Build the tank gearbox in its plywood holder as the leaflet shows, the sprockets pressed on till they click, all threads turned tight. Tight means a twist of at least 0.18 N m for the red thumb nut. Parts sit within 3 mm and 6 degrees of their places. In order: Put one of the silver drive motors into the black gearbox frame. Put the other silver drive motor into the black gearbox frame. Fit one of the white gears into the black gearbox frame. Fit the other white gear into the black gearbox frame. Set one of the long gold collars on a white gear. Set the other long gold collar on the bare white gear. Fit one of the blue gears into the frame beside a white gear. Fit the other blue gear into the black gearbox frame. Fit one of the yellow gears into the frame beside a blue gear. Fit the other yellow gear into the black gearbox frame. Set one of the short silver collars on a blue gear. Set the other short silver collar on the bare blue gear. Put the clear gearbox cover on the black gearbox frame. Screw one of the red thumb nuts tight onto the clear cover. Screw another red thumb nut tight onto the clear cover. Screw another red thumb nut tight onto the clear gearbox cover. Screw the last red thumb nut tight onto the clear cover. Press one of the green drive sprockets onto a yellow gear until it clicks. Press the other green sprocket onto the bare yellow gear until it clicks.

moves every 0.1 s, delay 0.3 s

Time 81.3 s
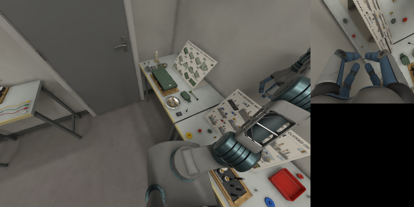C555 R661612348500600500438500578029t500476658i523500658m500524658r476500658e610559299

R498515513
R496526522
R496532528
R495538532
R495541533500499500500
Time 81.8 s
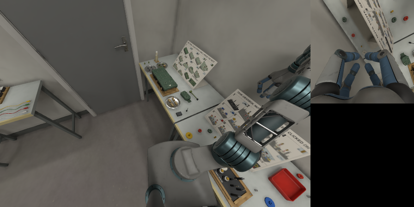C555 R660617352500600500438500578029t500476658i523500658m500524658r476500658e610561301

R496544529500496500500
R498547524501492500500
R499549519501485499500
R501551513501479499500
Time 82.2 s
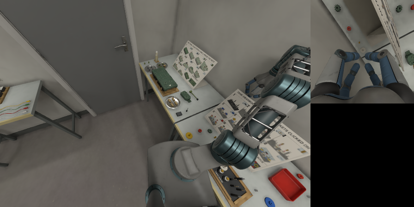C555 R658633365500600499437500577029t500476658i523500658m500524658r476500658e612567311

R502552510501477500500
R502550507500477500500
R502542506500481499500
R501533505501485499500
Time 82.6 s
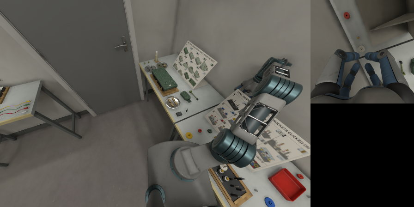C555 R658651372500600500423500564029t500476658i523500658m500524658r476500658e613573316

R500523503501490500500
R500515501500493500500
R500507501
hold
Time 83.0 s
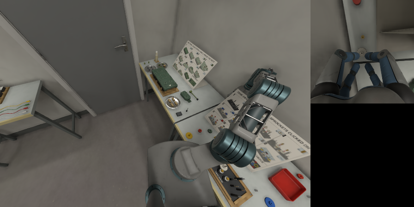C555 R658671374500600500408500538029t500476658i523500658m500524658r476500658e617582321

hold
hold
R501508500
R501516500
R500520500e503512501
